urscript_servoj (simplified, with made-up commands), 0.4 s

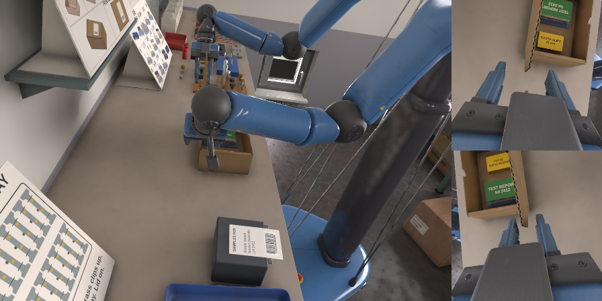R joints 10 22 82 39 -109 -89, 556 -168 162, -2 61 -79, 100 1 -2, 30. L joints 13 22 83 40 -110 -90, 553 190 162, -1 -62 -79, -100 -1 2, 66. Torso joints 752. Base. Camera 595 841 623, -13 -79 -59, -99 5 15
right: servoj([0.1821, 0.3916, 1.4330, 0.6854, -1.9056, -1.5514])
right: rq_move(173)
left: servoj([0.2316, 0.3850, 1.4416, 0.6908, -1.9223, -1.5761])
left: rq_move(77)
set_torso([0.752])
set_base([0.000, 0.000, 0.0000])

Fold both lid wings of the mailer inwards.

right: servoj([0.1531, 0.3810, 1.4497, 0.6898, -1.8887, -1.5251])
left: servoj([0.2036, 0.3762, 1.4551, 0.6908, -1.9093, -1.5498])
left: rq_move(179)
set_base([0.000, 0.000, -0.0002])
